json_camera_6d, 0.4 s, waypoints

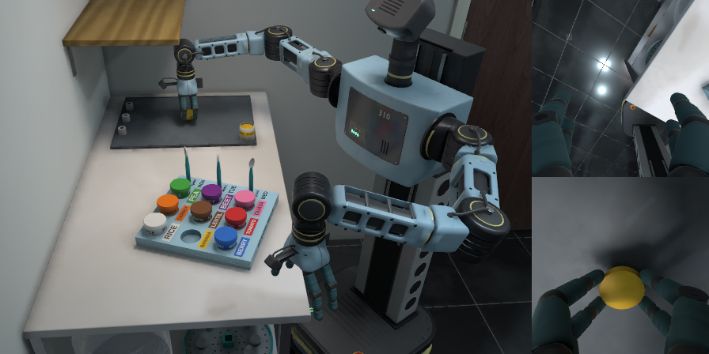R -267 -223 1706, -2 82 58, -25 -57 79, 39, tips 19 -26 130, 19 30 130, -19 30 131, -19 -26 130. L 73 214 957, -2 81 58, -59 -48 65, 112, tips 19 66 131, 19 -66 131, -19 -66 131, -19 66 131. Base. Camera 1676, 2 -81 -58
{"right": {"position": [-0.267, -0.223, 1.706], "rotation": [-0.968, 0.127, -0.215, -0.249, -0.565, 0.786], "gripper": 0.039, "thumb": [0.019, -0.026, 0.130], "index": [0.019, 0.030, 0.130], "middle": [-0.019, 0.030, 0.131], "ring": [-0.019, -0.026, 0.130]}, "left": {"position": [0.073, 0.214, 0.957], "rotation": [-0.811, 0.327, -0.486, -0.585, -0.481, 0.653], "gripper": 0.112, "thumb": [0.019, 0.066, 0.131], "index": [0.019, -0.066, 0.131], "middle": [-0.019, -0.066, 0.131], "ring": [-0.019, 0.066, 0.131]}, "base": [0.000, 0.000, 0.000]}

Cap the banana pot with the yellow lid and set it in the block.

{"right": {"position": [-0.266, -0.224, 1.706], "rotation": [-0.970, 0.122, -0.208, -0.240, -0.571, 0.785], "gripper": 0.024, "thumb": [0.019, -0.018, 0.128], "index": [0.020, 0.015, 0.127], "middle": [-0.018, 0.015, 0.128], "ring": [-0.018, -0.013, 0.127]}, "left": {"position": [0.073, 0.214, 0.957], "rotation": [-0.811, 0.325, -0.487, -0.585, -0.481, 0.653], "gripper": 0.112, "thumb": [0.019, 0.066, 0.131], "index": [0.019, -0.066, 0.131], "middle": [-0.019, -0.066, 0.131], "ring": [-0.019, 0.066, 0.131]}, "base": [0.000, 0.000, 0.000]}
